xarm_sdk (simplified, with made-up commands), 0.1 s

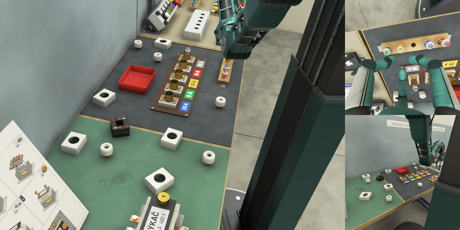R 19 -495 105, 0 0 -100, 85 53 0, 32, tips 0 -24 152, 21 12 152, -21 12 152. Base. Camera 423 771 749, -12 -77 -62, -99 10 8
arm.set_servo_cartesian([19.1, -495.3, 104.7, 179.9, 0.2, 121.8])
arm.set_gripper_position(185)
arm.move_thumb(0.0, -24.1, 151.9)
arm.move_index(21.4, 12.3, 152.1)
arm.move_middle(-21.2, 12.3, 152.1)
base.move(0.0, 0.0, 0.0)

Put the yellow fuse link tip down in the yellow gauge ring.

arm.set_servo_cartesian([2.5, -493.3, 93.6, 180.0, -0.3, 120.8])
arm.set_gripper_position(187)
arm.move_thumb(0.0, -23.4, 151.9)
arm.move_index(21.7, 12.0, 152.1)
arm.move_middle(-21.5, 12.1, 152.0)
base.move(-0.1, 0.0, 0.0)
